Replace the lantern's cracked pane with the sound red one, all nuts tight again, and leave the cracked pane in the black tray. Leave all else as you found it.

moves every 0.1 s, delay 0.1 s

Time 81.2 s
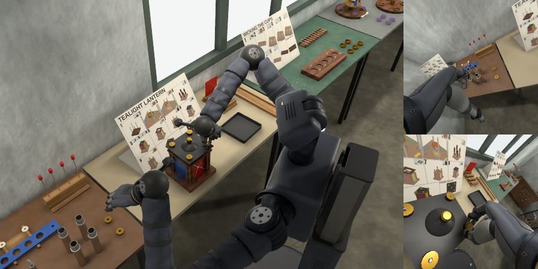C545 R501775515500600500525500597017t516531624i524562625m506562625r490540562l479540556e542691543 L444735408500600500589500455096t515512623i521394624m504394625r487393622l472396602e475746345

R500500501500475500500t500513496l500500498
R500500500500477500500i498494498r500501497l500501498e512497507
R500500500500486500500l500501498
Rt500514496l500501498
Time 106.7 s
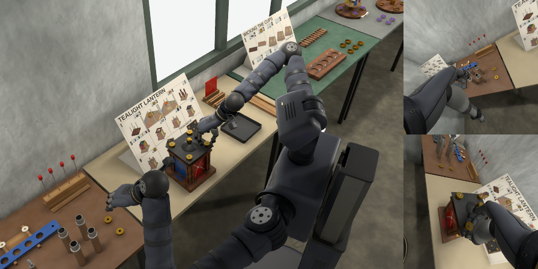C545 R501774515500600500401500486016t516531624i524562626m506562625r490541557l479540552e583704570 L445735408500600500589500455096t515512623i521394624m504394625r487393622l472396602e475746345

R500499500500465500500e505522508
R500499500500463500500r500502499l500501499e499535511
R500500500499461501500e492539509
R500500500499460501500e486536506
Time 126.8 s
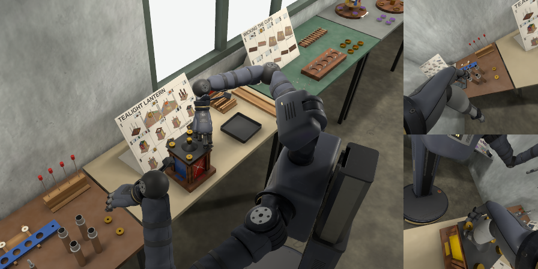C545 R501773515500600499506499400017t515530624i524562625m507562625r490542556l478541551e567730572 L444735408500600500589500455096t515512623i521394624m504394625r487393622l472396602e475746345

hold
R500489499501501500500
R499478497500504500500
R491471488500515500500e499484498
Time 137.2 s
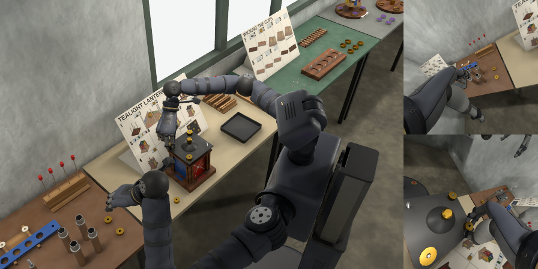C545 R465775515500600500482500402016t515531624i525562626m506562625r490543556l478542551e542735559 L444735408500600500589500455096t515512623i521394624m504394625r487393622l472396602e475746344

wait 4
R500499501
hold
hold
R500499500500502500500t500510497i499494498m500495498
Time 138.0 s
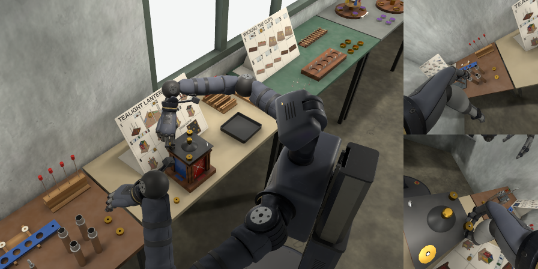C545 R465775515500600500483500401016t515531624i524562625m506562625r490543556l478542551e541735559 L444735408500600500589500455096t515512623i521394624m504394625r487393622l472396602e475746344

R500499500500507500500t500502500i500499500m500499500
R500499501500517500500t500499500i500501500m500501500
R501499501500527500500t500498500i500503500m500502500e520494514
R501500500500536500500t500497500i500504500m500503500
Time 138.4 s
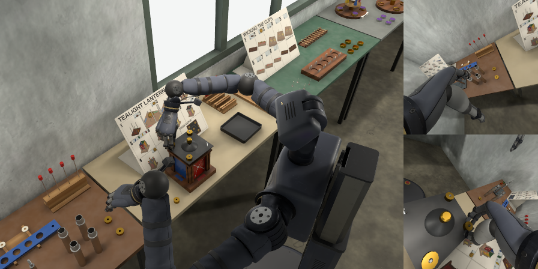C545 R465775515500600500466500406020t515529624i525564625m507563626r490543556l478542551e544735561 L444735408500600500589500455096t515512623i521394624m504394625r487393622l472396602e475746344

R501500500500543500500e525479514
R501500500500544500500i500501500
R501500499500542500500m500502500r500499502l500499501
R500500499499540500500i499500500r500498504l500499503
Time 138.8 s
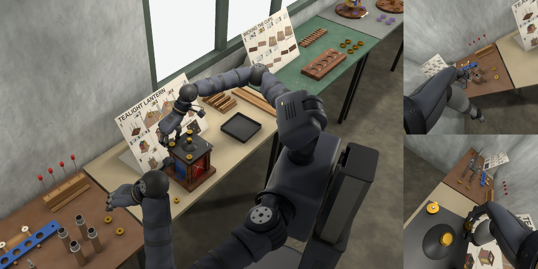C545 R466775515501600501423501437025t515527624i525567625m507566626r490543556l478542551e554727567 L445735408500600500589500455096t515512623i521394624m504394625r487393622l472396602e475746344

R500500499499540501500i499501500r500497505l501498506e500474495
R500500500500540500500r500499506l500499504
R500499500500542500500r500499504
R500500500500546500500r500500504l500500502e478485483
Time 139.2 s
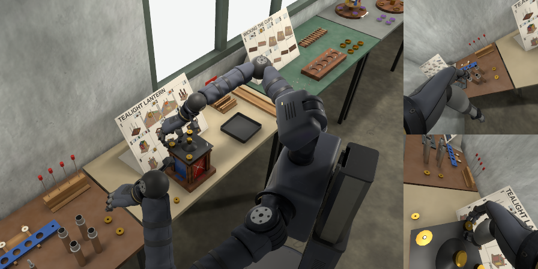C545 R466775515500600500400500491026t515526624i524567625m507567626r490540561l478540555e555718565 L445735408500600500589500455096t515512623i521394624m504394625r487393622l472396602e475746345

R499500499500550499500
R499500499501553499500r500500502e464486470
R500500499501554499500l501500502
R500500500501555499500r500500501
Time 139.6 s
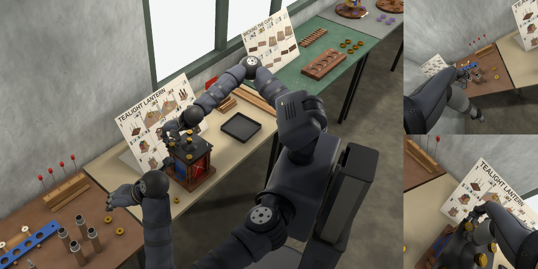C545 R465775515500600499425500567026t515526624i524568625m507567626r490540565l478540557e543712556 L445735408500600500589500455096t515512623i521394624m504394625r487393622l472396602e475746345

R500500500500555499500e465500464
R501500499500554499500l500499501e469494461
R501500499500554499500e472495461
R501500499500554499500e475496461
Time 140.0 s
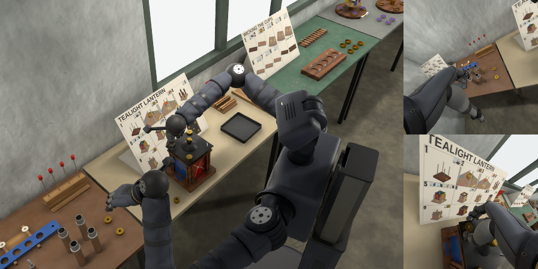C545 R465775515499600499486501599027t514526624i524568625m507567626r490540566l479539559e529710542 L445735408500600500589500455096t515512623i521394624m504394625r487393622l472396602e475746345

R501501499500551499500e480495463
R500500500500541499500
R500499500500529499500e491503483
R501500500500514499500
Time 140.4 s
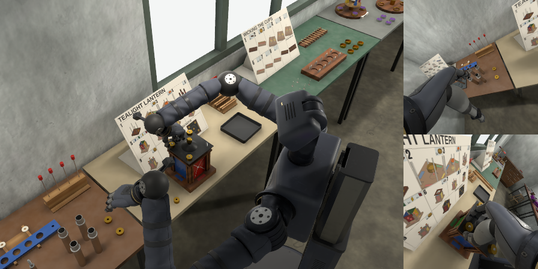C545 R465775515500600500556500583027t514526624i524568625m507567626r490540566l479539559e521710528 L444735408500600500589500455096t515512623i521394624m504394625r487393622l472396602e475746345

R500499500500504500500
hold
hold
R500501500500499500500t500505500i500496500m500494499
hold
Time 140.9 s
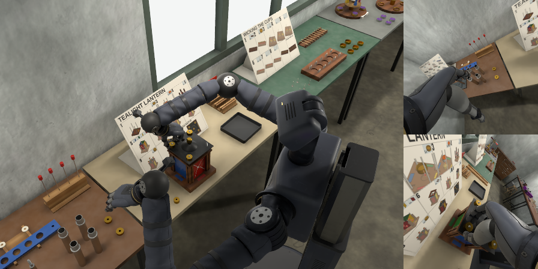C545 R465774515500600500566500575027t515526624i524568625m507567626r490540566l479539560e520710525 L445735408500600500589500455096t515512623i521394624m504394625r487393622l472396602e475746345

R501500500500498500500t500505500i500495500m500494500
R501499500500497500500t501500500i500495500m499500500
R500500500500496500500i500495500
R500500500500494500500i500497500m500501499
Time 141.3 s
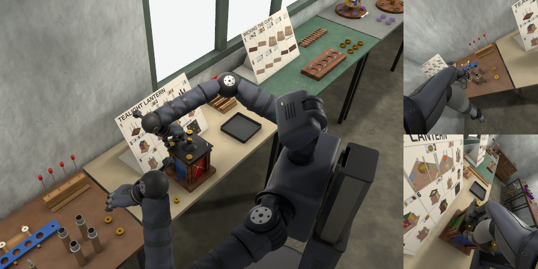C545 R466775515500600500565500576020t515528625i524563625m507563626r490540566l479539560e520709526 L444735408500600500589500455096t515512623i521394624m504394625r487393622l472396602e475746345

R500500500500486500500t500507498i500499499m500496499
R500500500500476500500t500511498i499498499m500494499r500500497l501501498
R501499500500463500500t500508498i499499499m500495499e514484515
R501499501499453500500t499508498i499498499r500500497l501500497
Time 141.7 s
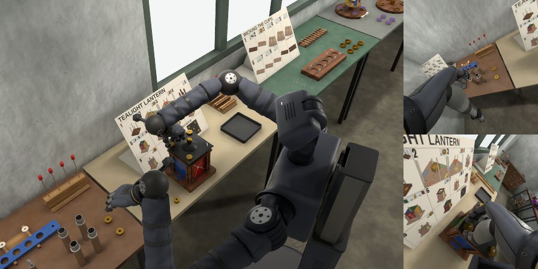C545 R465775515500600500546500589018t516529624i524561625m506562625r490540565l479539559e522708528 L444735408500600500589500455096t515512623i521394624m504394625r487393622l472396602e475746345

R501500501499448500500t499509497i500497499m500495498r500500497l500500498e525483527
R501499501500446501500t498511497i500496499r500500497l500500498
R501499501500446501500t498512497m500495498r500500497l500500498
R501499501500446500500t498513497i499495499m500494498r500500497l501501498e534498537
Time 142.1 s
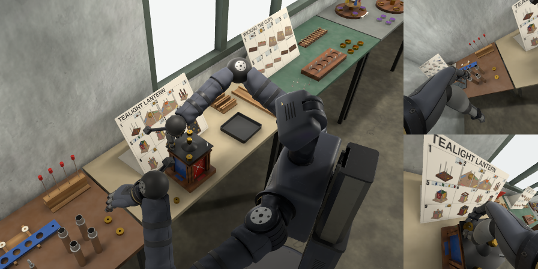C545 R465775515500600500474500596017t517530624i524561625m506562625r490540561l479539556e532701539 L444735408500600500589500455096t515512623i521394624m504394625r487393622l472396602e475746344

R501499501500446500500t498514496l500501498
R501500501499447501500r500501497l500501498e536509536
R501500502499450501500t497513496i499495498m500493497l500500498
R501500502499453500500l500501498e528509523
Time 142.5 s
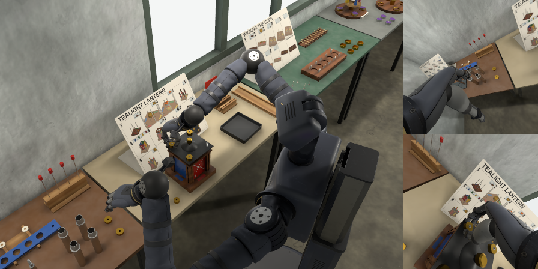C545 R465775514501600500412501548016t517531624i524561625m506562626r491540558l479540553e546702554 L444735408500600500589500455096t515512623i521394624m504394625r487393622l472396602e475746344

R500500502499457500500r499501499
R500499502499461501500
R500499502499463501500
R499499502499464500500m499492497r500502499
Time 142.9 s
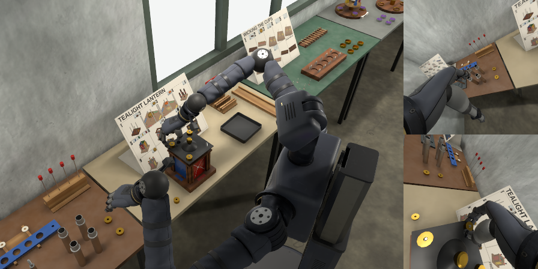C545 R466775514500600500401500485016t516531624i524561625m507563626r490541557l478541551e555708562 L444735408500600500589500455096t515512623i521394624m504394625r487393622l472396602e475746345

R499499501499463500500e496542510
R499499501500461500500e491552507
R499499502499456500500e481556498
R499500502499451500500
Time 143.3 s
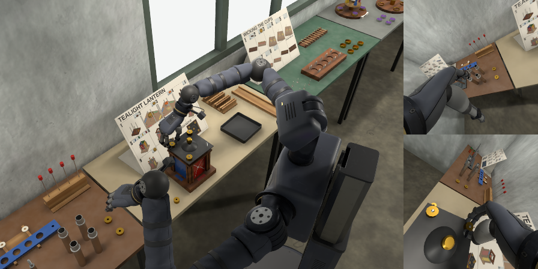C545 R466775514500600501424501435016t516531624i524561625m506562625r490543556l478541551e554724566 L445734408500600500589500455096t515512623i521394624m504394625r487393622l472396602e475746345

R499500502499456500500
R499499501499466499500
R499499501499480499500
R499499501499492500500t497512497
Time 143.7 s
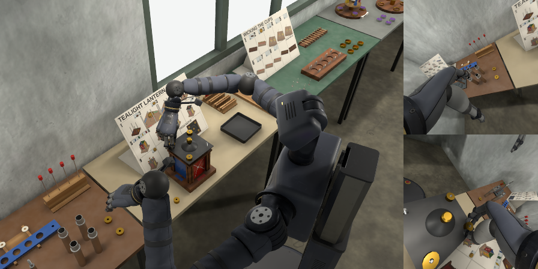C545 R466775515500600500477500403016t516531624i524561625m506563625r490543556l478541551e543735560 L445735408500600500589500455096t515512623i521394624m504394625r487393622l472396602e475746344

hold
R499499501500500499500
hold
hold
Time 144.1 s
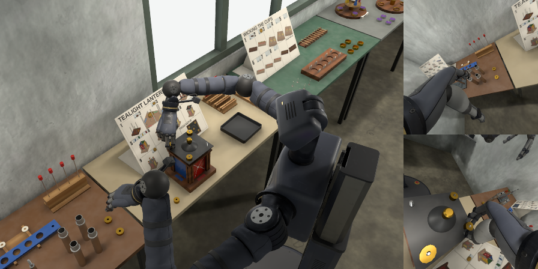C545 R466775515499600500485500401016t516531625i524561625m506563626r490543556l478541551e541736559 L445734408500600500589500455096t515512623i521394624m504394625r487393622l472396602e475746344

R500500500500500500500
hold
hold
hold
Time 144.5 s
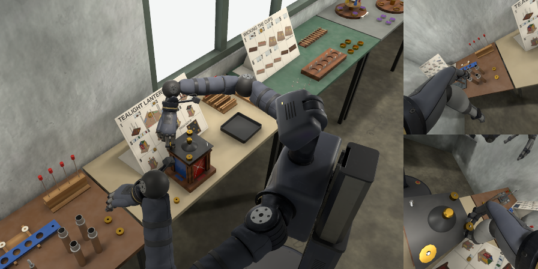C545 R466775515499600500485500401016t516531625i524561625m506563626r490543556l478541551e541736559 L445735408500600500589500455096t515512623i521394624m504394625r487393622l472396602e475746344

R500500500500500500500t496512496m500491496
hold
hold
hold
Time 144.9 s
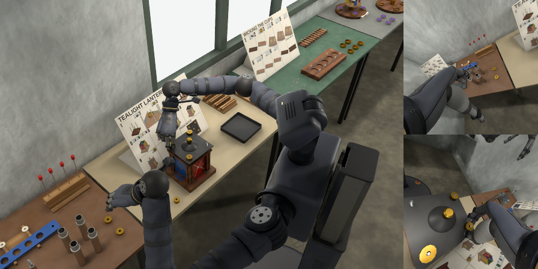C545 R466775515499600500485500401016t515530625i524561625m506563625r490543556l478541551e541736559 L445735408500600500589500455096t515512623i521394624m504394625r487393622l472396602e475746344

hold
R499500501500504500500t499507498i500498499m500495498
R498499501500508499500t500501500i500499500m500499500
R499499502500517499500t500499500i500501500m500501500
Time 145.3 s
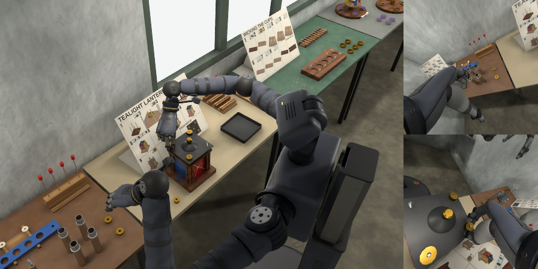C545 R466775515500600500483500401017t514530624i524561625m506563625r490543556l478541551e542736559 L445735408500600500589500455096t515512623i521394624m504394625r487393622l472396602e475746344

R499500501500527500500t500497500i500503500m500502500
R500500501500537500500t500496500i500504500m500503500e527491517
R500499501500544500500t500496500m500503500e526480515
R500499500500545501500i499502500
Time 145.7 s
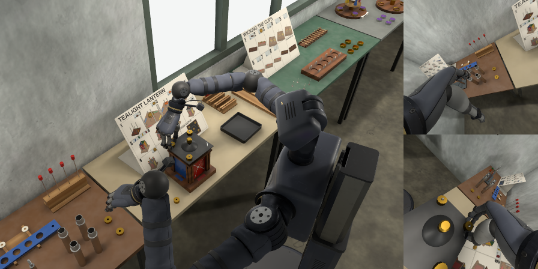C545 R465775515501600500441501420024t515527625i524565625m506566626r490543556l478541551e549734564 L444735408500600500589500455096t515512623i521394624m504394625r487393622l472396602e475746344

R501500499500543501500e515478506
R501500499499541500500r500499501l500500501
R500500500499541500500r500498502e500475496
R500500500500541500500r500499504l501497503
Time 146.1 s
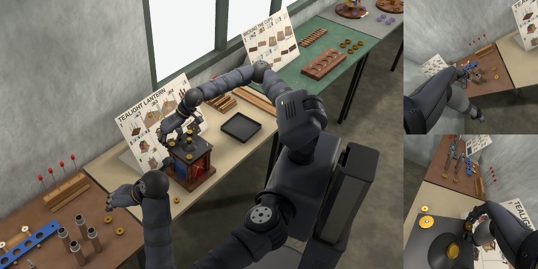C545 R466774515500600500407500463027t514525625i523567625m506567626r490543556l478542551e556724567 L445735408500600500589500455096t515512623i521394624m504394625r487393622l472396602e475745344

R500499499500542500500t501501499i500501500r500497504l501497504
R500500499500546500500r500499506l500499503e477486483
R499500500500551500500t500501500l500500502
R499500500501553499500r500501503l500500502e464487471
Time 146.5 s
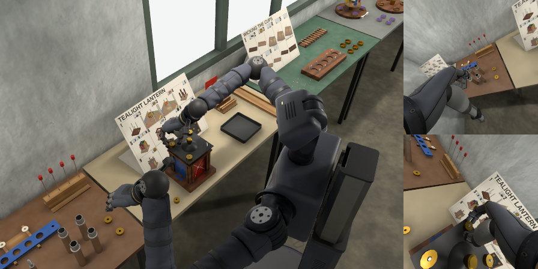C545 R466775515500600499403500526027t515526624i523567625m506567626r490540561l479539555e550717563 L445735408500600500589500455096t515512623i521394624m504394625r487393622l472396602e475746344

R499500499501554499500r500500502l501499503
R500499499501555499500r500500502l500500502
R501500499500555499500l500500502e465499463
R501501500500554499500e470492461
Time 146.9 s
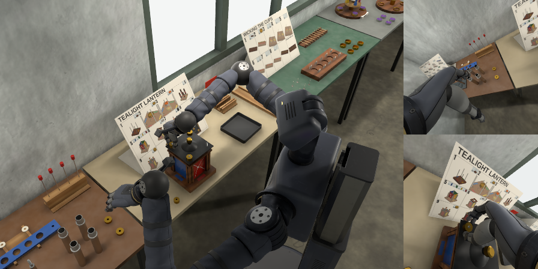C545 R465774515499600500460500592027t515526624i523568625m506567626r490540565l479539558e535713550 L445735408500600500589500455096t515512623i521394624m504394625r487393622l472396602e475746344

R501501500500554499500e474491461
R501500499500554499500t501500500e477489459
R500500499500550499500e482490462
R500499499500540499500e487497472
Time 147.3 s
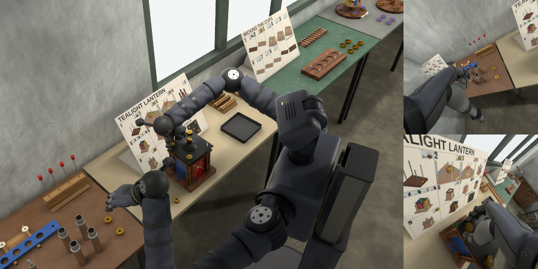C545 R466775515500600500537500593027t515525625i523568625m506568626r490540566l478539559e524710534 L445735408500600500589500455096t515512623i521394624m504394625r487393622l472396602e475746344

R500499499499527499500
R501500500499513500500
R501500500500504500500
hold
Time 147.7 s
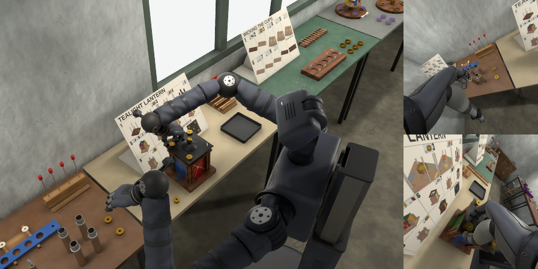C545 R465775515500600500566500575027t515525625i523568625m506568626r490540566l478539559e520710526 L444735408500600500589500455096t515512623i521394624m504394625r487393622l472396602e475746344

hold
hold
R500500501500499500500t500503499i500499500m500496499
R500500501t500506500i500496501m500494500
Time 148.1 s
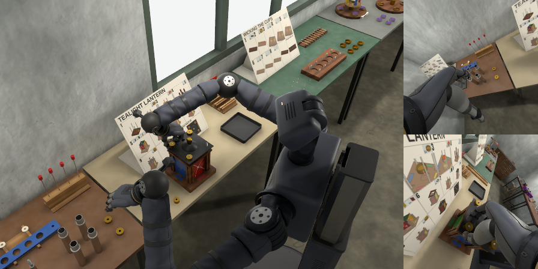C545 R466774515500600500566500575027t515525625i523568625m506567626r490540566l478539559e520710526 L444735408500600500589500455096t515512623i521394624m504394625r487393622l472396602e475746344

R500500500500498500500i500496500
R500500500500497500500t500499500i500495500m500495500
R500500500500496500500i500494500m500499500
R501500500500494500500m500499499
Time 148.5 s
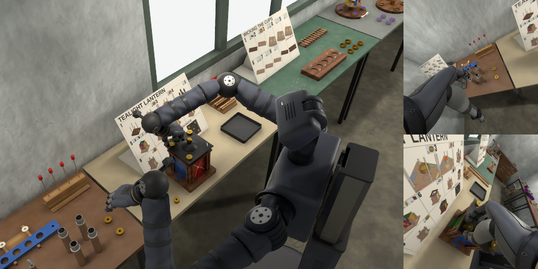C545 R465774515500600500564500577020t515528625i523563625m506563626r490540566l478539559e520710526 L444735408500600500589500455096t515512623i521394624m504394625r487393622l472396602e475746344

R500500500500486500500
R500500500500476500500t500507499i500498499m500496499
R500500500499463500500t501512498i499496498m500494498r500500498l501501498e514484515
R500500500499453501500t501515496i499494497m500493497r500500497
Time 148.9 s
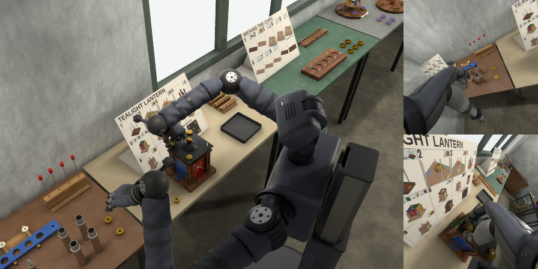C545 R466775515500600500546500589020t515526624i524561626m506561625r490540566l478539559e522708528 L444735408500600500589500455096t515512623i521394624m504394625r487393622l472396602e475746344

R500500500500448501500t500511497l501501497
R500499500500446500500t500512497i499494498r500500497e527488530
R500499500500446500500r500500497l500500498
R500499500500446500500l500500498e533498536
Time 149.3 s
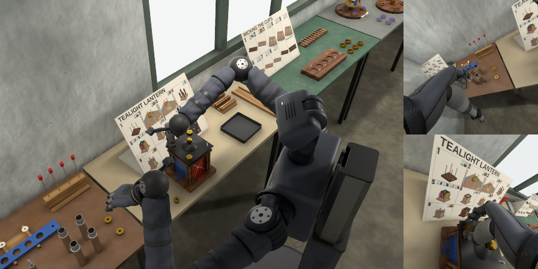C545 R465775515500600500473500596017t516529624i524561625m507560625r490540563l479540556e532701539 L445735408500600500589500455096t515512623i521394624m504394625r487393622l472396602e475746344

R501499500500446500500r500500497l500500498
R501499500499447501500e536509535
R501500500499450501500t499511497i499493498m499493498r500501497l500501498
R501499501500452500500e527510523
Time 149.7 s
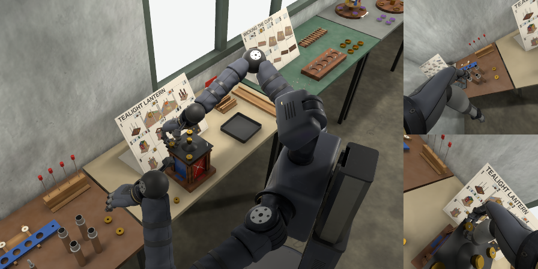C545 R465775515500600500412500547017t516529624i524561625m507561625r490540559l479540554e546703554 L444735408500600500589500455096t515512623i521394624m504394625r487393622l472396602e475746344

R501499501500456500500e520508516
R501500501499461500500t498510497m500492497r499501498l500501498
R501500501499464500500
R500500501499464500500e502533512
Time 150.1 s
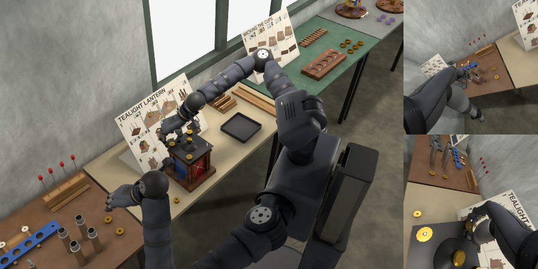C545 R465774515500600501403500476016t516530624i524561626m506561626r490542557l478541552e555707562 L444735408500600500589500455096t515512623i521394624m504394625r487393622l472396602e475746344

R500499501499463500500e497545511
R500499501499462499500e491551506
R500500502499457499500e481554497
R501500502499452499500
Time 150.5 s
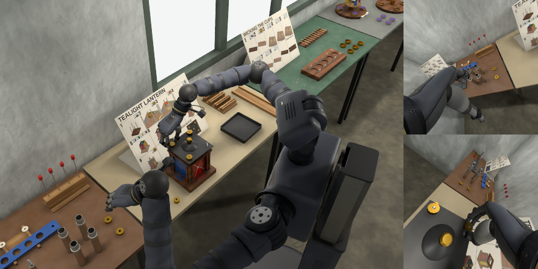C545 R465774515499600501431500428016t516529624i524561626m506560626r490542556l478542551e554724566 L444735408500600500589500455096t515512623i521394624m504394625r487393622l472396602e475746344

R501500502499457499500
R500500501499466499500
R500500501499480499500
hold
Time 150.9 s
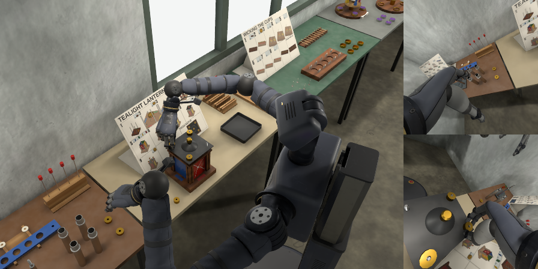C545 R465774515499600500481500402016t516530624i524561626m506560626r490542556l478542551e543735560 L444735408500600500589500455096t515512623i521394624m504394625r487393622l472396602e475746344

R501500502500499498500
hold
R500500502500500499500
hold
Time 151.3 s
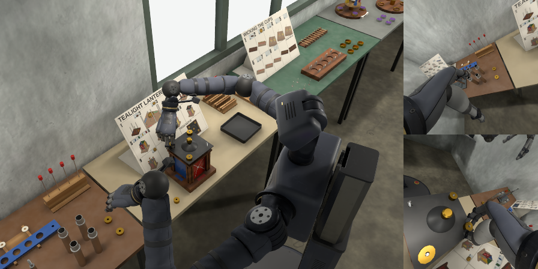C545 R465774515499600500484500401016t516530624i524561626m506561626r490542556l478542551e541736559 L444735408500600500589500455096t515512623i521394624m504394625r487393622l472396602e475746344

R500500501500500500500
hold
R500500501
hold
Rt497510497i499494498r500501500
R500500501500503499500t499505499i499497499m500496498
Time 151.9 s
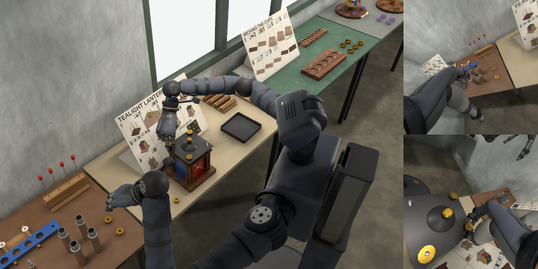C545 R465774515498600500485500401016t516530624i524561626m506560626r490542556l478542551e541736559 L445735408500600500589500455096t515512623i521394624m504394625r487393622l472396602e475746344

R500500502500506498500t500499500i500501500m500501500r500499500
R500500502499513498500t500498500i500502500m500502500r500499500
R500500502499523498500t500497500i500503500m500502500
R501500501499534499500t500496500i500503500m500503500
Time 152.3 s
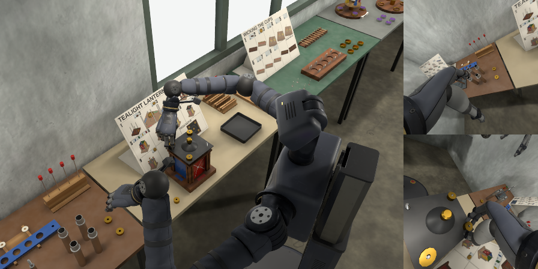C545 R465774515499600500476500403020t516528624i525564626m506563626r490541556l478542551e543736560 L444735408500600500589500455096t515512623i521394624m504394625r487393622l472396602e475746344

R501500500500542499500t500498500m500503500e527483516
R501500500500545500500
R501499499500543500500i499502500m500504500r500499502l500499502e518477508
R500500499499542500500r500498503l500499503
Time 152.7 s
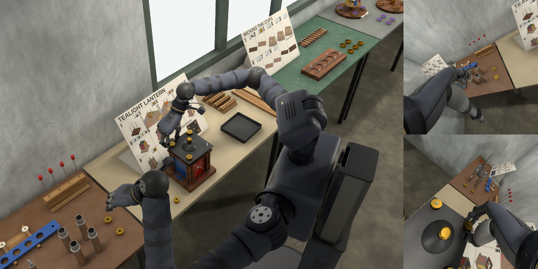C545 R465774515500600501427501432026t516526624i525566626m506566626r490541556l478542551e553730566 L445735408500600500589500455096t515512623i521394624m504394625r487393622l472396602e475746344

R500500499499541500500m500502499r500499502l500499503e503475498
R500500500500540500500r500500504l500499503
R500499500500541500500r500500504l500500503e489481490
R500500499500545500500t499500500r500499503l500500503
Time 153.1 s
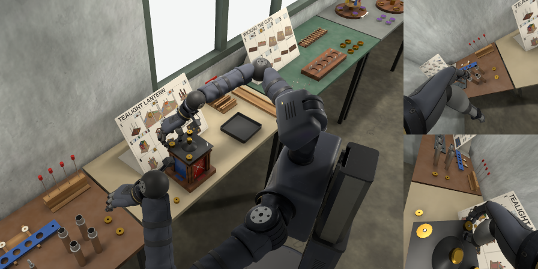C545 R466774515500600500401500486028t516526624i524568626m506568625r490540559l478540554e555720566 L445735408500600500589500455096t515512623i521394624m504394625r487393622l472396602e475746344

R499500500500550500500r500501504l501501503
R499500500500553499500r500501504l501500502e466487474
R500500500500554499500
R500500500501554499500l500499501e462493465
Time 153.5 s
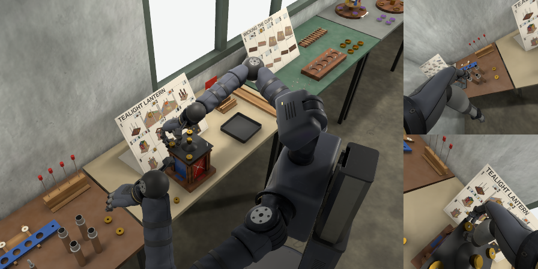C545 R465774515500600499416500554028t515525624i524568626m506568625r490540564l478541558e545715558 L445735408500600500589500455096t515512623i521394624m504394625r487393622l472396602e475746344

R500500499501554499500
R500500499500554499500e467495461
R501501499500554499500l501499501e472489459
R501500500500555498500e475488458
